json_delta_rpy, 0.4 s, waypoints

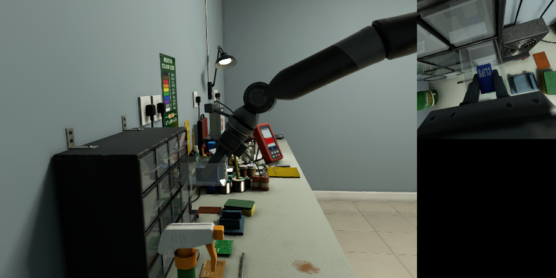R 762 311 213, 43 42 -80, 70 -71 1, 29. Camera 148 742 420, 80 -57 -17, -59 -81 -4

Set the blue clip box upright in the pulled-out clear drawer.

{"arm": {"position": {"x": -0.7, "y": -1.3, "z": -0.1}, "rotation": {"roll": 0.0, "pitch": 0.0, "yaw": 0.1}, "grip": 0.31}}
